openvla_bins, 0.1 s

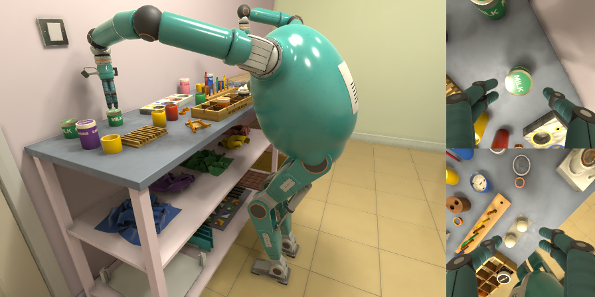R 120 -520 1430, 4 91 42, 97 -13 20, 60, tips 0 -39 145, 12 38 146, -12 38 147. L -446 -185 998, 2 91 41, -43 -36 83, 74, tips 0 46 145, 12 -45 146, -12 -45 146. Base. Camera 1167, -3 -91 -41

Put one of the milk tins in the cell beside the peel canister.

128 128 128 128 128 128 122 128 128 128 128 128 128 128 128 128 128 130 128 128 128 128 146 128 125 128 128 130 128 128 130 128 128 128 128
